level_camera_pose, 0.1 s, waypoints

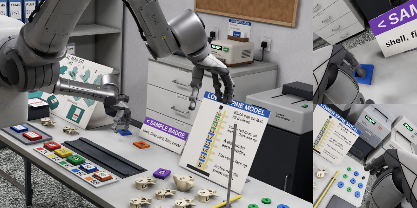R 153 382 1308, 0 100 0, 77 0 64, 104, tips 9 -10 133, 25 112 135, 7 113 135, -11 113 131. L -117 758 2078, -8 99 -15, -46 -17 -87, 34, tips 14 -16 125, 17 -86 126, 7 -47 80, -11 -43 71. Base. Camera 782, 1 29 96, 100 -5 0
R538595577500600500577500564104t500500500i500500500m500500500r500500500 L471690770492599485454483413034t500500500i500500500m500500500r500500500 B500500500

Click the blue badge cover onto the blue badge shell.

L472686774495600492429491431034i501500499
